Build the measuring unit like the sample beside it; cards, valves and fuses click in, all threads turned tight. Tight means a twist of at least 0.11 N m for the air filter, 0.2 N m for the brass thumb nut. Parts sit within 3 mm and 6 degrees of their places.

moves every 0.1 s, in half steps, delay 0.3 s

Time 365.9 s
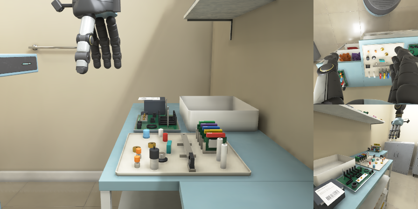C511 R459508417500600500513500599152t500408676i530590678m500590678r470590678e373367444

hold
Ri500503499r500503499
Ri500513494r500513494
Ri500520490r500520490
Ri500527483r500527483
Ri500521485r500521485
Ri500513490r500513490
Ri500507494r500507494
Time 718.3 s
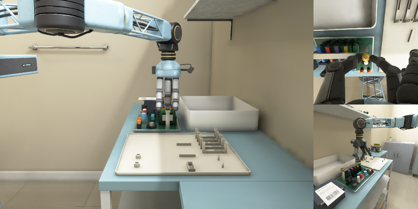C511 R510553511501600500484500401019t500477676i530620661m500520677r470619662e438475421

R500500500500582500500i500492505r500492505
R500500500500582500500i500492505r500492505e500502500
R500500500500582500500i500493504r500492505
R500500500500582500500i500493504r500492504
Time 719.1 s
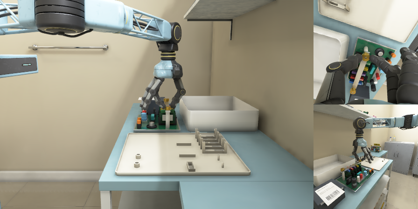C511 R510553511501600499401501483019t500478675i530601674m500520677r470598675e438475421

R500500500500584500500i500497501
R500502500500584500500i500497501
R500502502500582500500
R500500500502582500500e500500500
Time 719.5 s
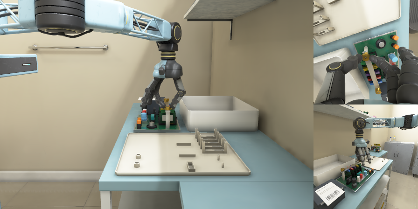C511 R510553511501600499414501551019t500479675i530597675m500520677r470595676e438475421

R500500500502582500500
R500500500500582500500e500504500
R500502502500582502500
R500502500500580502500t500506498i500501500m500489497r500501499
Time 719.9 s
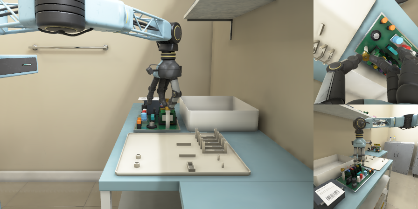C511 R510553511501600499452501588019t500479675i530595676m500520677r470595676e438474422

R500502500500574500500t500503499i500506497m500495498r500506497e500500500
R500502500500558500500i500510495m500494498r500511495
R500502500500530500500i500511494r500512494
Ri500509495r500509495
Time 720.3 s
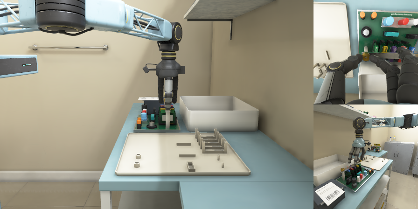C511 R510553511500600499517501599018t500479675i530597675m500520677r470596675e439474422

Ri500507496r500506496
hold
Rt500502499i500501499m500496499r500501499
R500502500500496500500t500501500i500498501m500499500r500498501
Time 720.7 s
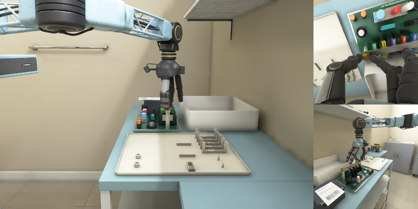C511 R510553511500600499530501595018t500479675i530609669m500520677r470609669e439474422

Rt500499500i500497502m500501500r500498502
hold
R500502500502488500500t500499500m500501500r500499501
R498500500502466500500t500498500m500501500
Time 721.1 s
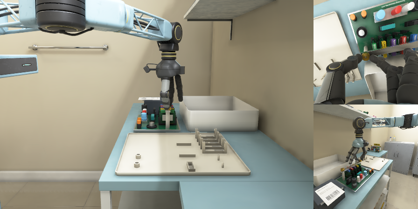C511 R510553511500600499529501596020t500478675i530609669m500521677r470609669e439474422

R498498500502444500500t500496500m500504500e500508498
R500498502500430500500t500495500m500504500
R500500500502422500500t500497500m500502500
R500500500502420500500t500498500i500508495r500507495e500504500
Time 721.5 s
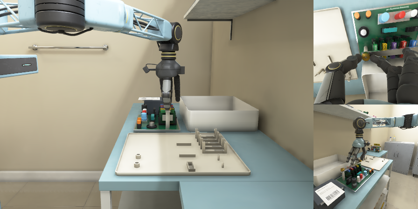C511 R510553511500600500513500599023t500476676i530607670m500523677r470608670e438474421

R500498500502420500500i500512491r500512491
R500498500500418502500t500499500i500512490m500501500r500513490
R500498498500418502500t500499500i500509492r500510493e503506503
R500504500500420502500i500506495r500506495
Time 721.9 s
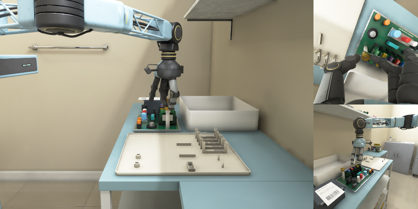C511 R510553511500600501449499586030t500473676i530614666m500526677r470614666e438475421

R502508500500420500500
R500508500500420498500i500502499e503508503
R500504500500420500500i500501499r500501499
R500504500500418500500
